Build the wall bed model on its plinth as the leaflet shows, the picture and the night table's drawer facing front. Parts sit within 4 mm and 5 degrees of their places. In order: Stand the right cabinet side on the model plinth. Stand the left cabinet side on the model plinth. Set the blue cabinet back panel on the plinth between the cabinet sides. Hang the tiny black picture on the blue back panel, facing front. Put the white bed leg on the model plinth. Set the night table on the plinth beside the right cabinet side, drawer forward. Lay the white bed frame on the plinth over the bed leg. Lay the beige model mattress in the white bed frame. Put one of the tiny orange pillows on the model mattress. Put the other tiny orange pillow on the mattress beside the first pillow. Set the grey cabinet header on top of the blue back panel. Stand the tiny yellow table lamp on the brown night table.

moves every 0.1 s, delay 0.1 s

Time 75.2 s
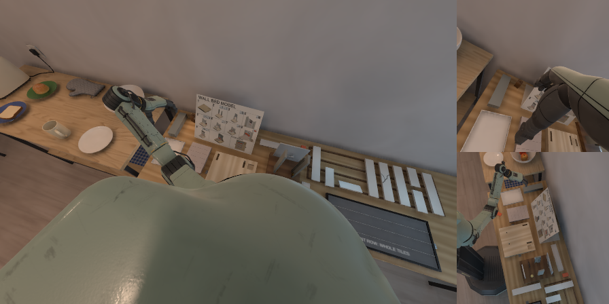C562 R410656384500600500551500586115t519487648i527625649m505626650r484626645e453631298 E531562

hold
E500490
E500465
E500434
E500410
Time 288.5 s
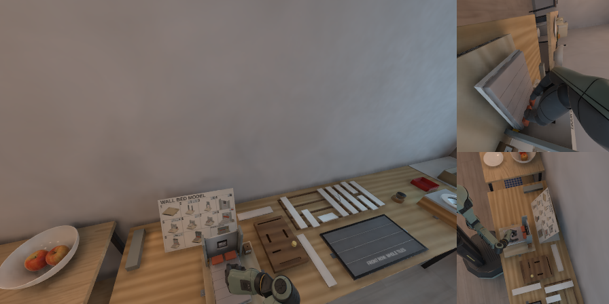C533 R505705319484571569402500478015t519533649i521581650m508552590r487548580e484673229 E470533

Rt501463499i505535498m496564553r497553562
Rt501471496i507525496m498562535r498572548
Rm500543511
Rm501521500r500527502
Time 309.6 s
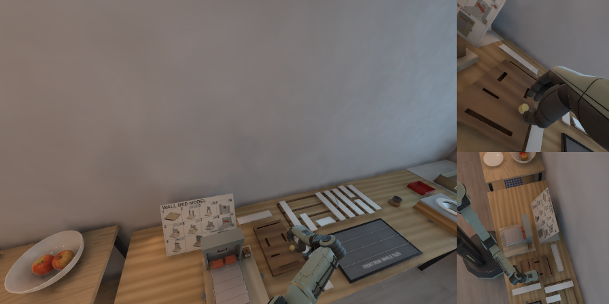C533 R588719355499600503475497597036t519529649i531584650m508584650r486549580e535658272 E470533

hold
R499511500
R499521499500499500500
R499522499
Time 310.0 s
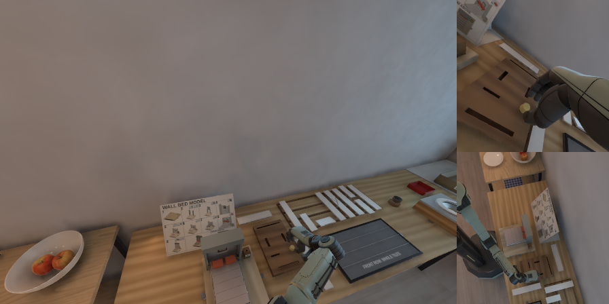C533 R588723355499600503474497597037t519528648i531584650m508584650r486549580e535658272 E470533

R501517500
R500510499
R500503499
hold
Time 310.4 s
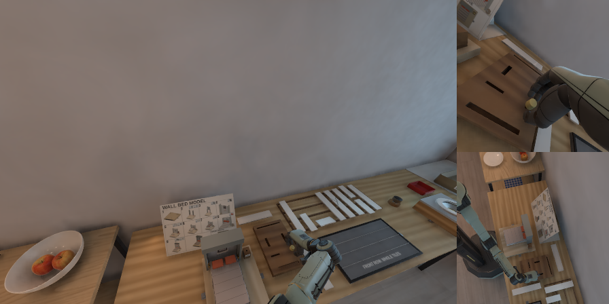C533 R588729354499600503474497596037t519528648i531584650m508584650r486549580e535657272 E470533

Rt500501500i500498500m500498500
Rt500505500i500495500m500495500
Rt500508500i500491500m500492500
Rt500511500i500489500m500490500
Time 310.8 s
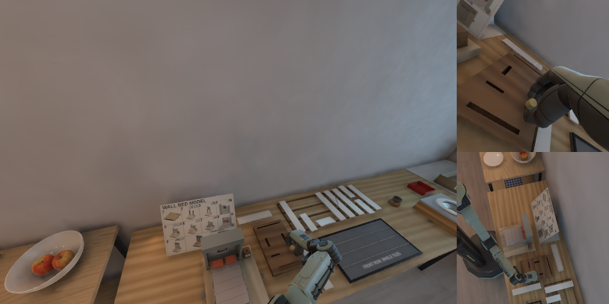C533 R588729354499600503474497596034t519529648i531582650m508582650r486549580e536657272 E470533

Rt500511500i500494500m500489500
Rt500503500i500495500m500495500
Rt500502499i500497499m500499499
Rt501511496i499493498m500495497r500500497
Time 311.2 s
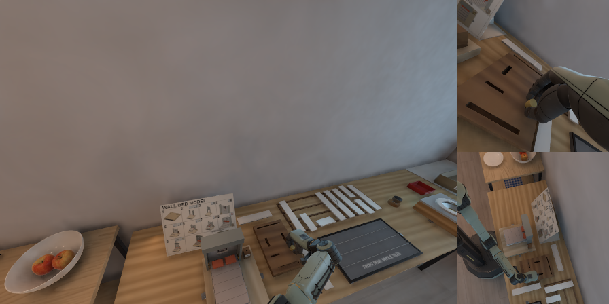C533 R588729355499600503474497596016t519538649i531573650m508573651r486549580e536657272 E470533

Rt502517494i498492497m500493496r500500496
hold
R500499500i498491498m500492497r500500497
R500494500t501515496i499491497r500500497
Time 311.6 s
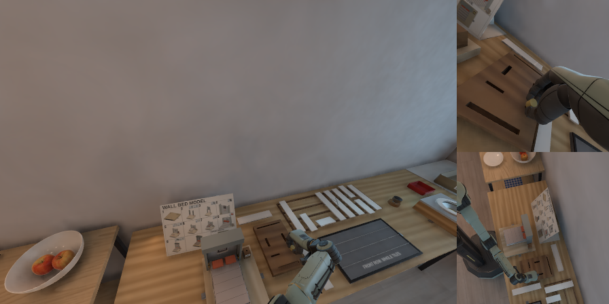C533 R588729354499600503474497596014t520539648i531572650m508573649r486549576e535657272 E470533

R500488500r500500497
R500484500m499492497r500501497
R500484500i498493498r500501497
R499490500
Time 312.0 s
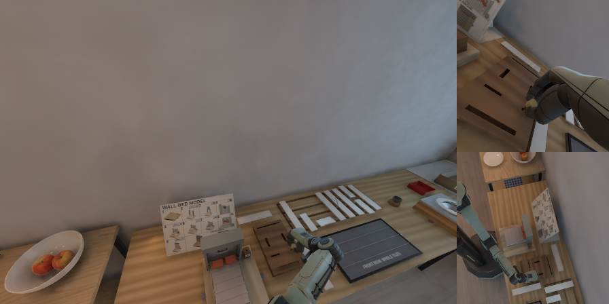C533 R588724355499600503474496596014t519539648i531571650m508573650r486549572e535658272 E470533

Rr500501497
hold
hold
R488493498t502517495i499491497r500501498
R475486496
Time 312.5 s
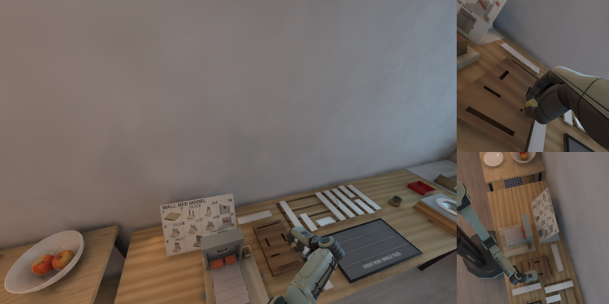C533 R588722355499600503474497596014t519539648i531571650m508573650r486550569e535658271 E470533

R465482495t502518494i498490497m500491496r500501499
R459480494t502521493i498489496m500489495
R456481494t503522492
R456483495i498489496
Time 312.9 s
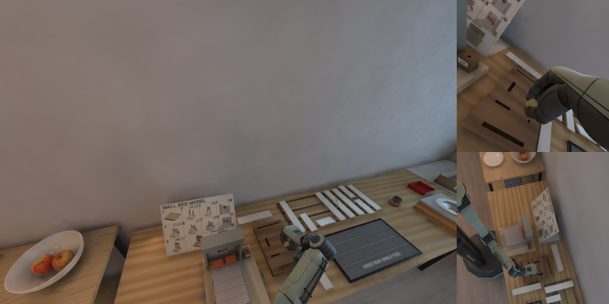C533 R574715353499600503474497596013t519540648i531571650m508573650r486552567e523664266 E470533

R455487496
R454490496
R453495497
R453499497
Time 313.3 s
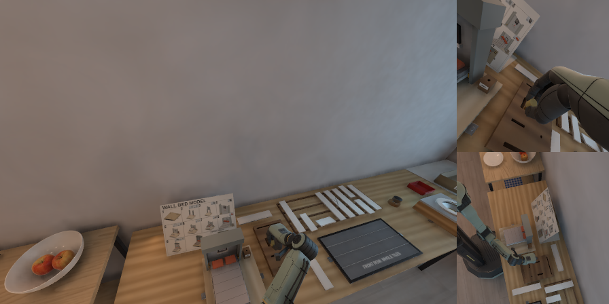C533 R554708350499600503474497597013t519540648i531571650m508573650r486552567e511670258 E470533

R453502497
R454503498
R459505498
R467506499
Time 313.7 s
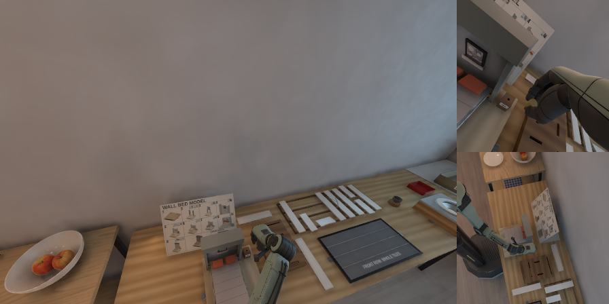C533 R536709349499600503474497597013t519540648i531571650m508573650r486552567e500672250 E470533

R479510499
R490513500
R496510499
hold
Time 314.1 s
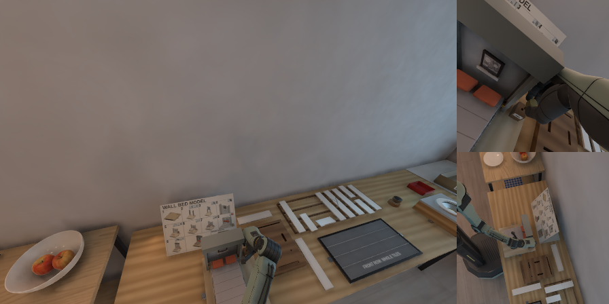C533 R523713349499600503474497596013t519540648i531571650m508573650r486552567e496673245 E470533

hold
hold
R500501501
R501503501
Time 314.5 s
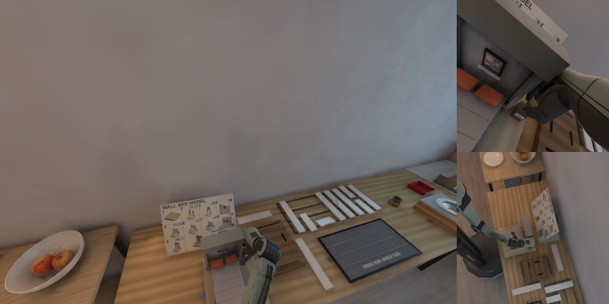C533 R523714349499600503474497596013t519540648i531571650m508573650r486552567e496673245 E470533

R501503500
R500503500
R500503500
R500502500
